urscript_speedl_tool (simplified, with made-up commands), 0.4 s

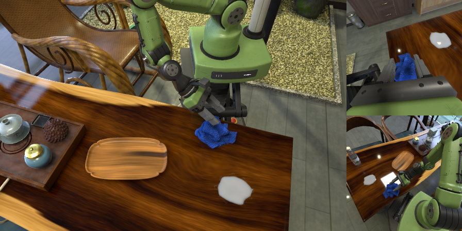R 148 698 528, 72 60 -34, -42 0 -91, 50. Camera 809, 0 80 60, 100 0 0

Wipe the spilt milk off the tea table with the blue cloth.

speedl(in_tool([-0.012, 0.006, 0.048, 0.09, -0.03, -0.06]), a=5)
rq_move(120)
